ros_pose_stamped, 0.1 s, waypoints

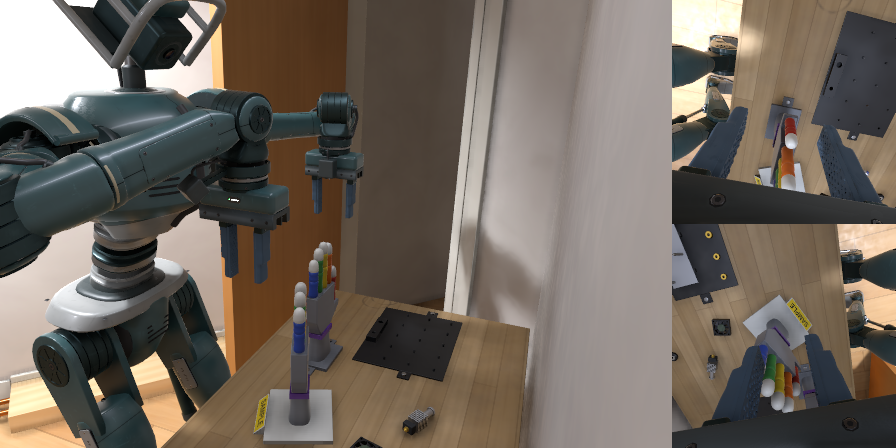R 360 -179 301, 0 0 -100, -100 -1 0, 35. L 321 225 271, 1 1 -100, 100 1 1, 60. Base. Camera 721 -747 596, -36 88 -32, 92 38 3
right_pose: {position: {x: 0.3599, y: -0.1790, z: 0.3009}, orientation: {x: 0.710, y: -0.704, z: 0.000, w: 0.001}}
right_gripper: {position: 0.0354}
left_pose: {position: {x: 0.3208, y: 0.2251, z: 0.2710}, orientation: {x: -0.704, y: -0.710, z: -0.005, w: 0.001}}
left_gripper: {position: 0.0596}
base: {forward: 0.0000, left: 0.0000, turn_left: 0.000}

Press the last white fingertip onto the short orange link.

finished: true
